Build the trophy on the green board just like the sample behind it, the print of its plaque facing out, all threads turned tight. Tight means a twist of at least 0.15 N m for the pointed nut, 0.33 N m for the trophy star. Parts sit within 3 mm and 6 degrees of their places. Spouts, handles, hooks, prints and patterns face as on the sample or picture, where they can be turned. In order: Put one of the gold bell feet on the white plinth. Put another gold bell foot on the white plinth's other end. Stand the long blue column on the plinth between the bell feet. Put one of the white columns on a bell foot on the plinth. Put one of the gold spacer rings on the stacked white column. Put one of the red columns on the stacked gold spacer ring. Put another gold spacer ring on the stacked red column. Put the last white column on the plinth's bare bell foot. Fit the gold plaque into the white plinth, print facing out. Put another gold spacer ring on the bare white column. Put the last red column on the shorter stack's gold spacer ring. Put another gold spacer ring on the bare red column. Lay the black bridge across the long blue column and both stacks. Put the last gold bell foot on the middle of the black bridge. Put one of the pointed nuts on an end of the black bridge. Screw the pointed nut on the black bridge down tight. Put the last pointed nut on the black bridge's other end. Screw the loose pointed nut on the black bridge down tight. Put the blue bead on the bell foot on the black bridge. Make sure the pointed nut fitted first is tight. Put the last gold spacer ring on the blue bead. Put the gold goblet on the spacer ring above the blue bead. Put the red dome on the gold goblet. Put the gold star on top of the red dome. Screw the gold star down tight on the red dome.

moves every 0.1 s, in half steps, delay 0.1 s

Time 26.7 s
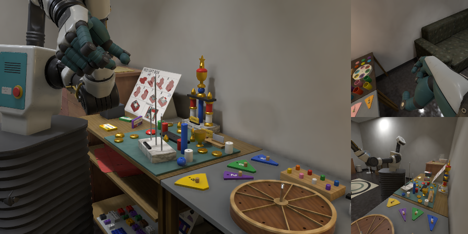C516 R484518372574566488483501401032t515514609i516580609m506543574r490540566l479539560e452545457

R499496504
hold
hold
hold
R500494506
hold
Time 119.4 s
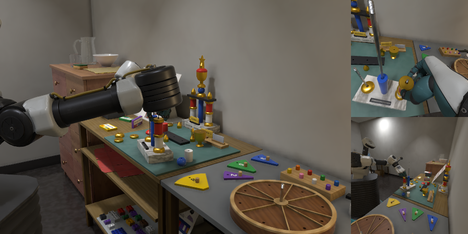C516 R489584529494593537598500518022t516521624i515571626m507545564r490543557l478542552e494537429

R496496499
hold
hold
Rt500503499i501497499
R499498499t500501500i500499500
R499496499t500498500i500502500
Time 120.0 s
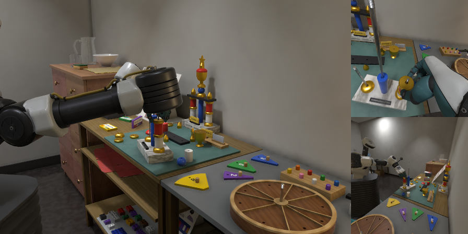C516 R489584529494593537598500518023t516520624i515571625m507545564r490543557l478542552e494537429

R499488499500498500500t500496500i500504500
R501468501500490500500t500492500i500509500m500499503r500500502l500500501
R506446503500480500500t500494500m500499505r500498504l501499504
R510428504499470499500t499497500i500505500m500499507r500500504l500499503
R513416504499464499500t499500500i500501500m500500506r500498505l501498505
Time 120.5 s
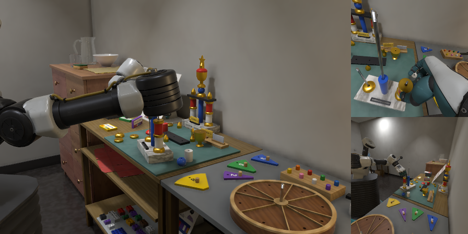C516 R490577529490593536596500526034t516513624i515580626m507544567r490542560l478541554e495540426

R513412501499460499500m499500505r500499505
R513412498500460500500
R512416492500460500500m500500502l500500502
R512420487500462500500m500500501r500500501
R512428481500462500500
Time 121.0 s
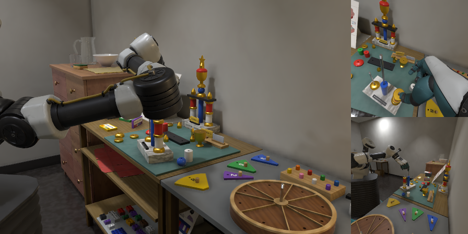C516 R493558529479593530583500556033t515513624i515580626m506544574r490540565l478539559e493535421

R513432477501460501500
R513438471503460500500
R513442466503460500500
R511446461501462501500
R513450457500462503500
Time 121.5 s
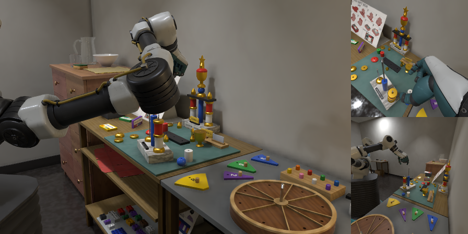C516 R497543522470593523560500580033t515513624i515580626m506544574r490540566l478539559e491531416

R511452453501462501500
R511454453501460501500
R511456450500460503500
R510456452500460503500
R510458452502460504500
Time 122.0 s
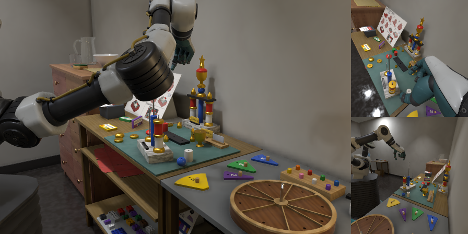C516 R500532511462592512531501595033t515513624i515580626m506544574r490540566l478539559e486520412

R508458453502462504500
R507462457500466503500
R504468466501472501500
R501480479501482501500
hold
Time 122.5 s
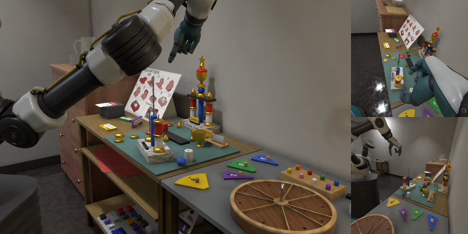C516 R502524501458591502504500600033t515513624i515580626m506544574r490540566l478539559e481510415

hold
hold
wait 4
R497498497
R497500497e507502498
Re514500491
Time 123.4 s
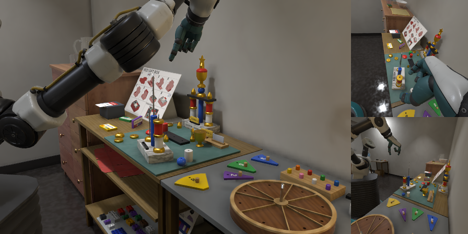C516 R502524500457590501502500600033t515513624i515580626m506544574r490540566l478539559e481510415

Re521498487
Re526500486
Re526502486
Re528506488
R497498500e525506491
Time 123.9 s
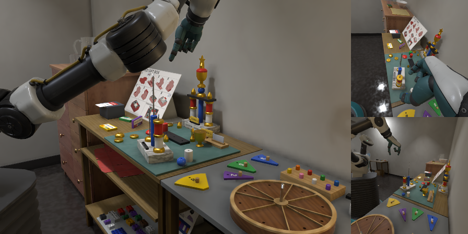C516 R502524500457590501502500600033t515513624i515580626m506544574r490540566l478539559e486510411

R496496499e522508494
Re517510497
R497496497
hold
hold
